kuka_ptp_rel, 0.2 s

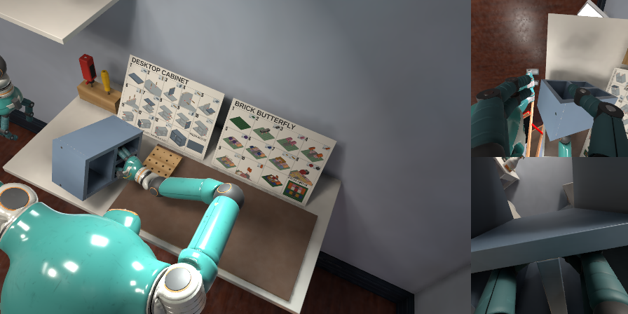R joints 91 20 -104 89 99 33 12, 416 255 154, 16 99 0, 47 -8 88, 9, tips 0 -14 144, 12 11 146, -12 13 146. L joints 89 122 -54 120 -59 103 26, 272 432 349, 0 1 -100, 100 0 0, 58, tips 0 38 145, 12 -37 147, -12 -37 147. Torso joints 472. Base. Camera -191 -340 1284, 58 13 -80, 39 -91 13

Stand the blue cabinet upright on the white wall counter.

R: PTP_REL {A1 1.17, A2 -4.07, A3 -2.67, A4 -9.85, A5 -8.89, A6 1.63, A7 2.42}
R: GRIP(0.0)
L: GRIP(57.2)
